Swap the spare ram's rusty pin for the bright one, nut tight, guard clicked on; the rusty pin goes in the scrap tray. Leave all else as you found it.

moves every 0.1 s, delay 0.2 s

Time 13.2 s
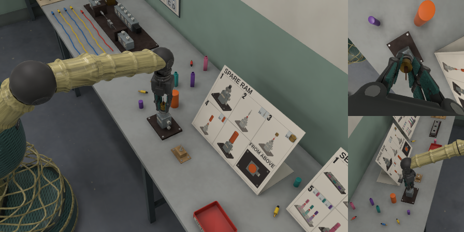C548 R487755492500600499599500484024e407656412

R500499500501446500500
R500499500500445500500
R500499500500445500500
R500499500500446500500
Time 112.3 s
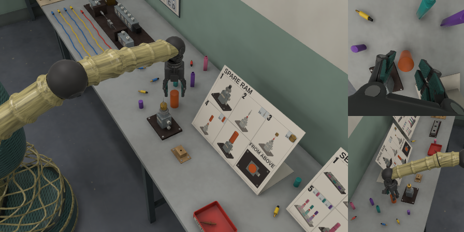C548 R498765522500600500600500500060e420673437

R499510500
R500505500
R500502500
hold
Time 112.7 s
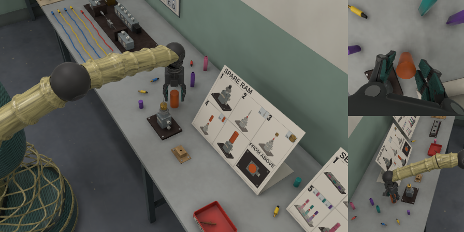C548 R498771522500600500600500500060e421675437

hold
R500499500500500500460
R500500500500500500460
R500500500500500500460
R500500500500500500461
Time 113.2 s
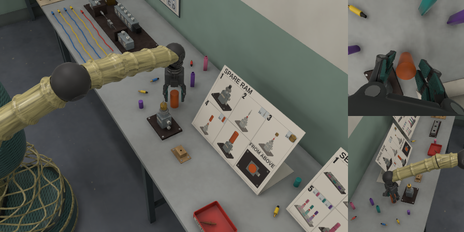C548 R498771522500600500600500500058e422676437

hold
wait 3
R499498501
R499488501
R500475500
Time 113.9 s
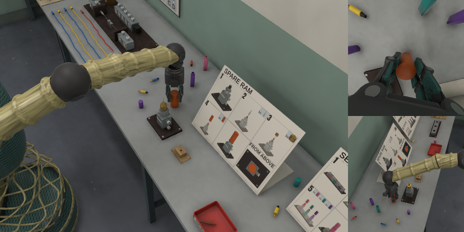C548 R498771522500600500600500500036e422675437

R500460499
R499450498
R497447494
R495447488
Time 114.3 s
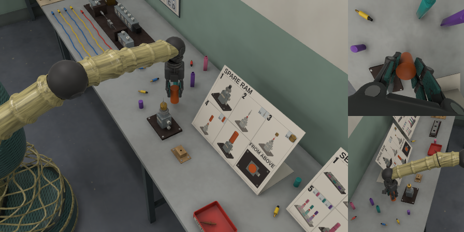C548 R498761522500600500600500500036e419672436

R493451480
R491453473
R488459467
R486466462
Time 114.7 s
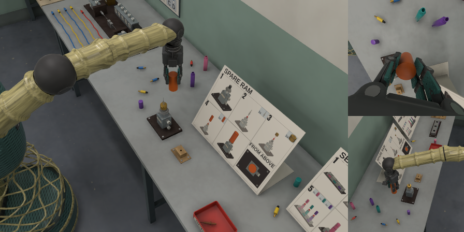C548 R496739517501600500600499500036e413663431

R485477459
R486487460
R489502470
R494514482
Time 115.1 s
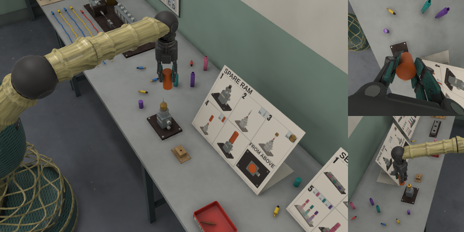C548 R490724501501600500600499500036e405654416

R497524493
R499527498
R500524500
R500519500
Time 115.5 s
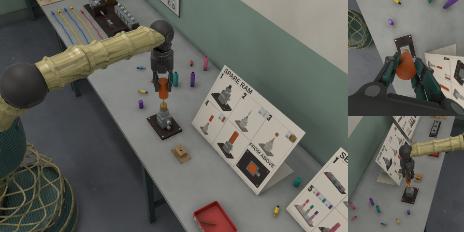C548 R487728492500600500600500500036e404652407

R500510500
hold
hold
hold
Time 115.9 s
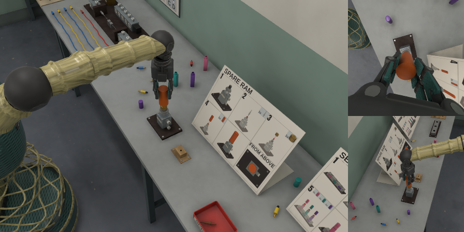C548 R487737492500600500600500500036e405655407

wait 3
R499501501
R499504501
R499509500
R500512500
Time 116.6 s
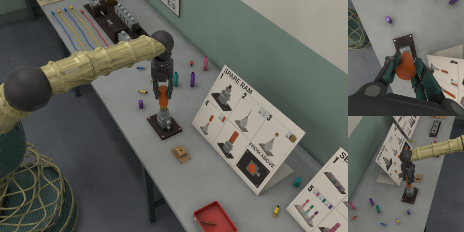C548 R487737492500600500600500500036e405654407

R500514500
R499514500
R499512500
R500509500
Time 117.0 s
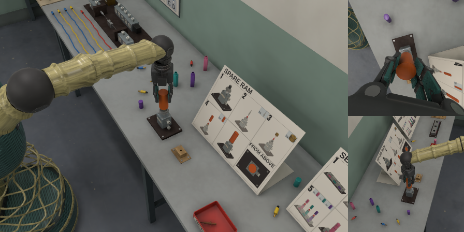C548 R487743492500600500600500500036e407656407

R500508501
R500508501
R499507500
R500508500
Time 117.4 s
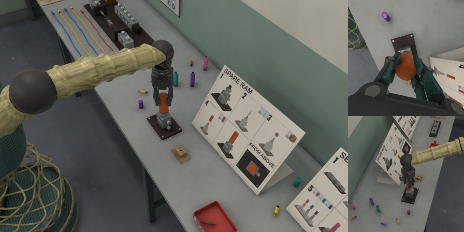C548 R487747492500600500600500500036e408657407

R500509500
R500510500
R500510501
hold
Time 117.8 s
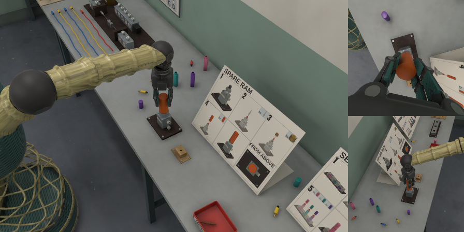C548 R487747492500600500600500500036e408657407

R500506501
R499503500
R499500500
R499497501
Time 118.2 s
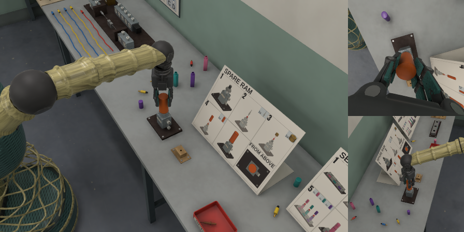C548 R487747492500600500600500500036e408657407

hold
hold
R499498501500500500540
R499499501500500500540
R500500500500500500540
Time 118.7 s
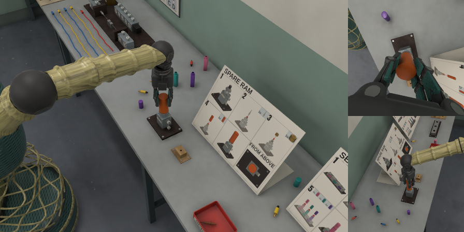C548 R487747492500600500600500500036e408657407

R500499500500499500523
R500489500
R500477500500500500500
R499464500
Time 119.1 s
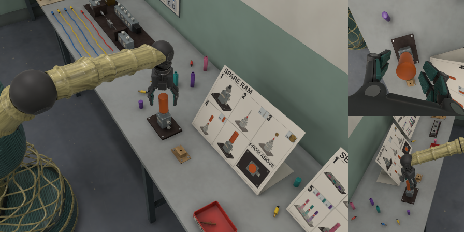C548 R487746492500600500600500501080e408657407

R500457500
R500457500
R500463501
R500473501
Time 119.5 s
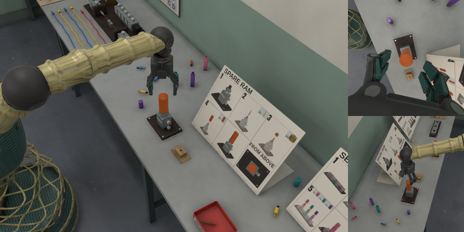C548 R487728492500600500600500500080e403652407

R500482500
R500491500
hold
hold
